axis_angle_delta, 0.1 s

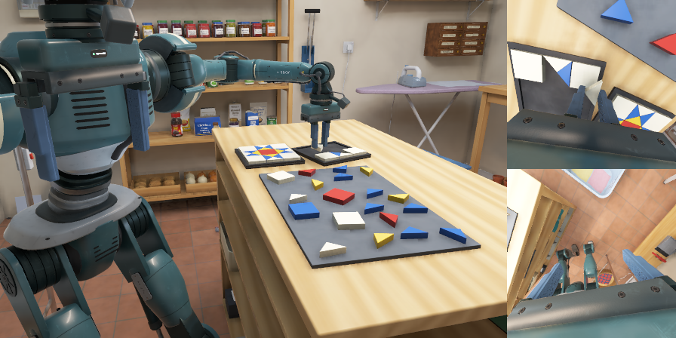R 355 -217 253, 0 0 -100, 0 -100 0, 110. L 279 594 57, 0 0 -100, -53 -85 0, 25. Base. Camera 725 -475 376, -51 79 -33, 84 54 -2

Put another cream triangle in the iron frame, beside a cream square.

right position: 0.0 0.0 0.0
left position: -2.5 2.1 -0.7; rotation: 0.18 0.10 0.98 1.4; gripper: 1.8
base: 0.0 0.0 0.0
